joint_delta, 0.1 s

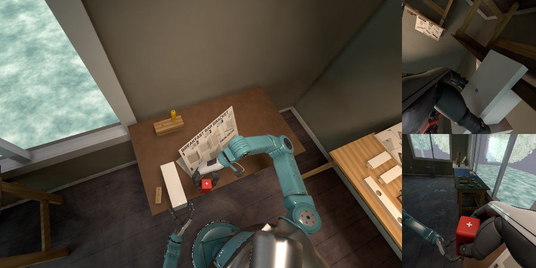R joints 88 41 -53 115 102 -74 43, 398 -46 1146, -40 38 -83, 73 68 -4, 36, tips 7 21 123, 22 69 125, 5 73 126. L joints 12 36 -53 93 9 37 -84, 430 67 832, 91 -31 28, 32 95 1, 96, tips 15 9 124, 21 -102 125, 4 -102 125. Torso joints 285. Base. Camera 328 107 1910, 31 -34 -89, -64 -77 7

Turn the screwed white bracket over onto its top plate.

R501500500500501499500485t507533489i499480493m500488496 L500500500500499500501489t500493500i500505500m500506500 B500500500
